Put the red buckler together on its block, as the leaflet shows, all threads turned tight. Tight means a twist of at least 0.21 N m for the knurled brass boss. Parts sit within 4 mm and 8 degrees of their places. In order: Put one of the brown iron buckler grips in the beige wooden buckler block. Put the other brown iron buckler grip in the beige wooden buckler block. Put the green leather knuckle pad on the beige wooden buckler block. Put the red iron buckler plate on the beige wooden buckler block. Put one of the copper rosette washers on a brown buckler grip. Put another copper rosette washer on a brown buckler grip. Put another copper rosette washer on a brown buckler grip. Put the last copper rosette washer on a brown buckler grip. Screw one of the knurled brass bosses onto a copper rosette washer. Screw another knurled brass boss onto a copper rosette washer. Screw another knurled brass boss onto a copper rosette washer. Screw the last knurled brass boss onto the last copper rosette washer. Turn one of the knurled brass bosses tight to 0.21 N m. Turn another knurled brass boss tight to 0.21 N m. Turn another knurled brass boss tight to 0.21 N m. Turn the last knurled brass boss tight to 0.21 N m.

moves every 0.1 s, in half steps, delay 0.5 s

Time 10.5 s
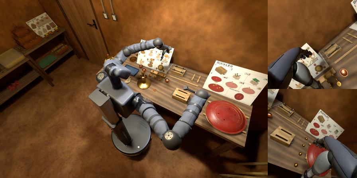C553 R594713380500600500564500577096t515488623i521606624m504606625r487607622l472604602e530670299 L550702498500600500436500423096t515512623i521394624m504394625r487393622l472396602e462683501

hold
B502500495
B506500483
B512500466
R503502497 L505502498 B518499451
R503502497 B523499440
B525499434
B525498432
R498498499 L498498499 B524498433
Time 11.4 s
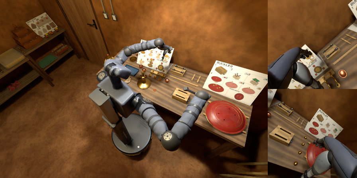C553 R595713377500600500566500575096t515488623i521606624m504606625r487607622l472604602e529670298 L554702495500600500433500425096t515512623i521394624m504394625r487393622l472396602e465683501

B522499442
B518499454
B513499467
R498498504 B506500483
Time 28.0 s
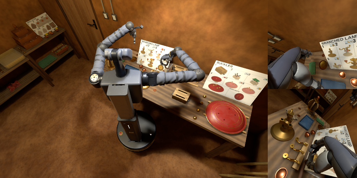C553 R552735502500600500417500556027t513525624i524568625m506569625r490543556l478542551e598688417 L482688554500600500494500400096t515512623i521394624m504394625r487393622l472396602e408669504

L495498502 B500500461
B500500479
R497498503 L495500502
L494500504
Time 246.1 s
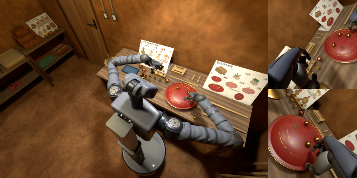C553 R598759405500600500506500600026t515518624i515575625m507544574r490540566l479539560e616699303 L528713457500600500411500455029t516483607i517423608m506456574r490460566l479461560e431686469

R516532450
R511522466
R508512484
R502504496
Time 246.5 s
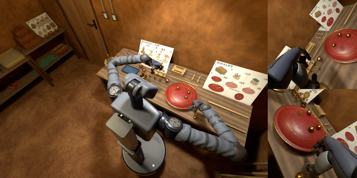C553 R604768388500600500506500600026t515518624i515575625m507544574r490540566l479539560e612696288 L528713457500600500411500455029t516483607i517423608m506456574r490460566l479461560e431686469

hold
hold
hold
R500510500
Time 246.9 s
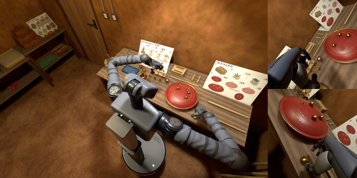C553 R608775377500600500506500600026t515518624i515575625m507544574r490540566l479539560e608694280 L528713457500600500411500455029t516483607i517423608m506456574r490460566l479461560e431686469

R500522500
R500530500
R500532500
R500530500
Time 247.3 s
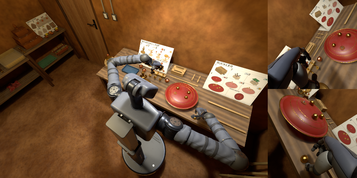C553 R608776377500600500506500600026t515518624i515575625m507544574r490540566l479539560e608694280 L528713457500600500411500455029t516483607i517423608m506456574r490460566l479461560e431686469

R498526499
R498522499
R500518500
hold
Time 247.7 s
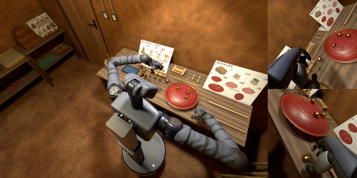C553 R608780377500600500506500600026t515518624i515575625m507544574r490540566l479539560e609695281 L528713457500600500411500455029t516483607i517423608m506456574r490460566l479461560e431686469

R500502500
Rt500505500i500497500
Ri500496500
Rt500505500i500496500
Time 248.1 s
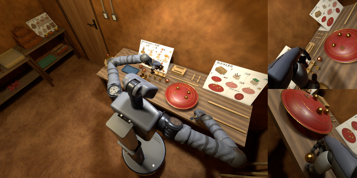C553 R608786377500600500506500600026t515518624i515575625m507544574r490540566l479539560e610698283 L528713457500600500411500455029t516483607i517423608m506456574r490460566l479461560e431686469

Rt500504500i500496500
Rt500504500i500496500
Ri500495500
Rt500499500i500495500
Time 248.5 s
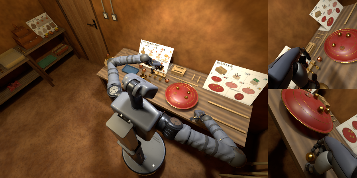C553 R608787377500600500506500600025t515519624i515575625m507544574r490540566l479539560e610698284 L528713457500600500411500455029t516483607i517423608m506456574r490460566l479461560e431686469

Ri500495500
Rt500499500i500499500
Rt501505499i501496499r500500499l500500499
Rt501510498i502492498m500500497r500500497l500500498
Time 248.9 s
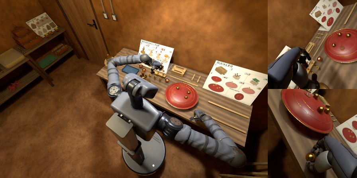C553 R608787377500600500506500600017t515525624i515571625m507544574r490540566l479539560e610698284 L528713457500600500411500455029t516483607i517423608m506456574r490460566l479461560e431686469

Rt501512497i502489497l501500497
Rm500500497r500500497
Rm500500497r500500497l501501497
Rm500500497r500500497
Rm500500497r500500497l500500498
Rm500500497r500500497l500500498
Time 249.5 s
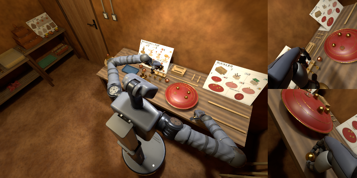C553 R608787377500600500506500600014t515526624i516567625m507544572r490540564l479539558e610698284 L528713457500600500411500455029t516483607i517423608m506456574r490460566l479461560e431686469

hold
R500494500t501510498m500500497r500501497l500501498
R500486500
R500478500
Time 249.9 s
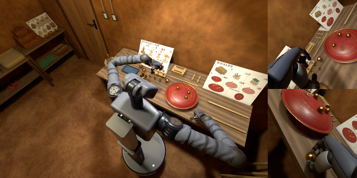C553 R608787377500600500506500600013t515527624i516567625m507544568r490540561l479540555e610698284 L528713457500600500411500455029t516483607i517423608m506456574r490460566l479461560e431686469

R499470502m500501498r499501499l500501499
R497460505
R493450510
R485438522r500502499l500501499
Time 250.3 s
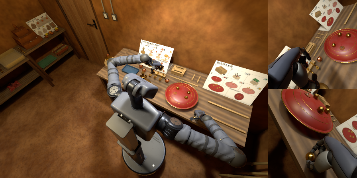C553 R608786377500600500506500600014t515527624i516567625m507544565r490541558l479540553e610698284 L528713457500600500411500455029t516483607i517423608m506456574r490460566l479461560e431686469

R477432536
R471428548e514496526
R464428558e520498542
R459440569
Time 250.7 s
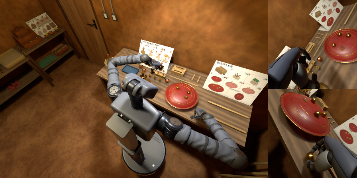C553 R607779377500600500506500600014t515527624i516567625m507545563r490541557l478541552e609696282 L528713457500600500411500455029t516483607i517423608m506456574r490460566l479461560e431686469

R451458577
R449476582
R447490586
R446498588
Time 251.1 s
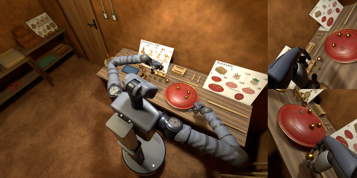C553 R602764386500600500506500600014t515527624i516567625m507545563r490543556l478542551e610695284 L528713457500600500411500455029t516483607i517423608m506456574r490460566l479461560e431686469

R445500587
R447500586e500516606
R449498582
R453498573
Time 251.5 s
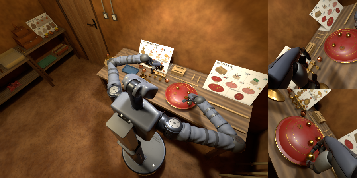C553 R592756403500600500506500600014t515527624i516567625m507545563r490543556l478542551e616697300 L528713457500600500411500455029t516483607i517423608m506456574r490460566l479461560e431686469

R460500563
R470500550
R476498537
R486498520
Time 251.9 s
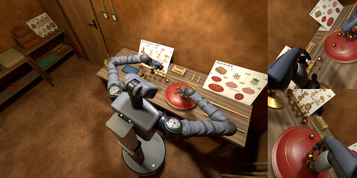C553 R581756421500600500506500600014t515527624i516567625m507545563r490543556l478542551e618702323 L528712457500600500411500455029t516483607i517423608m506456574r490460566l479461560e431686469

hold
hold
hold
hold
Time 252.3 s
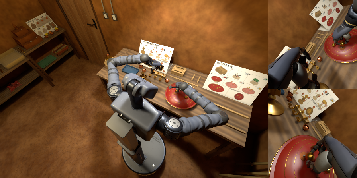C553 R573757434500600500506500600014t515527624i516567625m507545563r490543556l478542551e615705340 L528713457500600500411500455029t516483607i517423608m506456574r490460566l479461560e431686469

R500512500
R500524500
R500528500
R501522498
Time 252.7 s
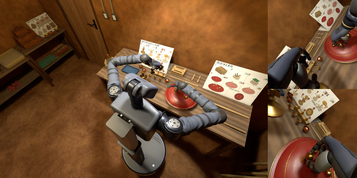C553 R572757436500600500506500600014t515527624i516567625m507545563r490543556l478542551e614705343 L528713457500600500411500455029t516483607i517423608m506456574r490460566l479461560e431686469

R501516498e500502500
R500514500
R500512500
R500510500
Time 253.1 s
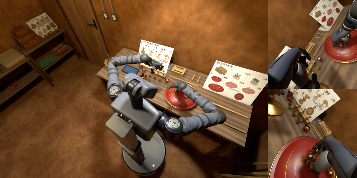C553 R572760436500600500506500600014t515527624i516567625m507545563r490543556l478542551e613707343 L528713457500600500411500455029t516483607i517423608m506456574r490460566l479461560e431686469

R500510500
R500510500
hold
hold
